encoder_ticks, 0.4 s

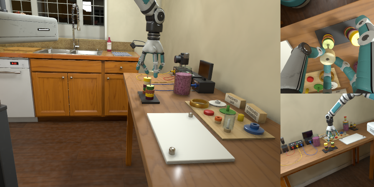R joints -52 56 75 0 50 12, 461 510 155, 0 -1 -100, 77 64 -1, 28, tips 0 -21 145, 90 -29 145, 13 19 146, -13 18 146, -90 -29 145. Torso joints 888. Camera 624 -451 341, -21 93 -30, 97 23 5
1460,2681,2900,2048,2612,2182,28,0,-21,145,90,-29,145,13,19,146,-13,18,146,-90,-29,145,888

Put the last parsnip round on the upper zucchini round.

1458,2693,2893,2051,2606,2182,13,0,10,123,89,-29,145,-5,-7,125,6,-9,124,-89,-28,145,888
